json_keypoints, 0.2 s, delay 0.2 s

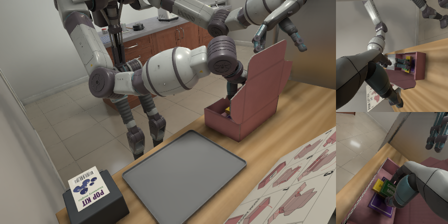R 774 29 940, 10 -1 -99, 5 100 -1, 50, tips 22 22 154, 30 92 154, 6 92 155. L 818 172 1109, 48 -39 -78, 65 76 2, 119, tips 21 14 152, 30 -127 154, 6 -130 154. Base. Camera 1120 -558 1363, -68 49 -54, 65 75 -14
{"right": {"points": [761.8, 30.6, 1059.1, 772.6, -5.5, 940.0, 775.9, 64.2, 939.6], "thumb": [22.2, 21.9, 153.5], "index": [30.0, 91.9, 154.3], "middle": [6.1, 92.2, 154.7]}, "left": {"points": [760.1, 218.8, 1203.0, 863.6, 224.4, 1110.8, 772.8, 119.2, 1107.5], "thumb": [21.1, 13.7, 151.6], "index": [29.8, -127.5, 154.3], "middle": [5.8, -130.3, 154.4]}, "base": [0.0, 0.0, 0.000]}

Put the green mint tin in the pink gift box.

{"right": {"points": [761.4, 29.5, 1048.5, 772.6, 0.8, 929.3, 775.3, 55.7, 929.0], "thumb": [23.5, 39.4, 151.0], "index": [29.6, 81.3, 152.6], "middle": [6.5, 85.9, 152.5]}, "left": {"points": [760.5, 219.2, 1201.9, 863.8, 224.6, 1109.7, 773.1, 119.5, 1106.4], "thumb": [21.9, 13.4, 151.2], "index": [30.0, -129.5, 153.4], "middle": [5.8, -129.9, 154.3]}}
